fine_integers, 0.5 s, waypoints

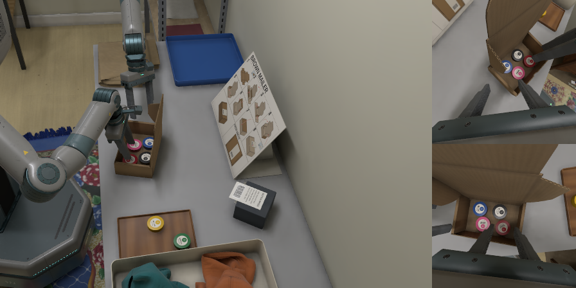R 537 -54 871, 20 10 -98, 2 -99 -10, 57. L 548 124 888, 15 -36 -92, -58 -79 21, 80. Base. Camera 837 -1083 2092, 0 67 -74, 99 9 9
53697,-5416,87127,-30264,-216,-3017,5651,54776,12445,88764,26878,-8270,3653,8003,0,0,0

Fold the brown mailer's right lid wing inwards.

58691,-16001,89127,-28632,-236,-1095,0,55591,12320,87764,23623,-16945,3116,8847,-11,-5,5
